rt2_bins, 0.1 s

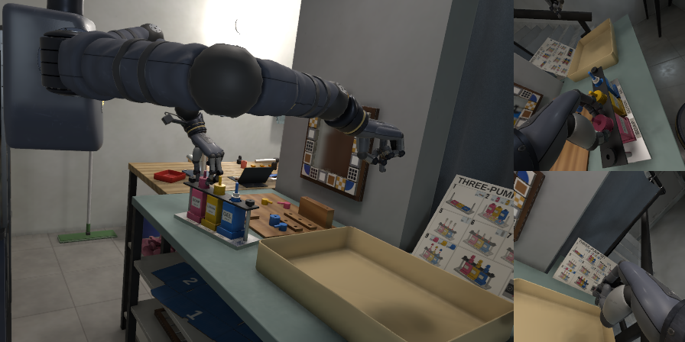R 688 -332 297, 43 1 -90, 90 -1 43, 0, tips 21 44 80, 18 47 124, 6 44 75, -10 40 66, -22 39 60. L 435 124 138, 0 0 -100, -56 83 0, 27, tips 16 -25 124, 24 -67 125, 6 -67 125, -10 -42 56, -22 -42 51. Base. Camera 58 -1026 456, 42 88 -22, 91 -40 12

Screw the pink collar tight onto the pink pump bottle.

0 128 128 128 128 128 128 255 128 128 128 128 128 128 128 128 128 128 128 128 128 128 128 128 128 128 128 128 154 171 128 129 128 128 127 128 128 127 128 128 128 128 128 128 128 128 128 128
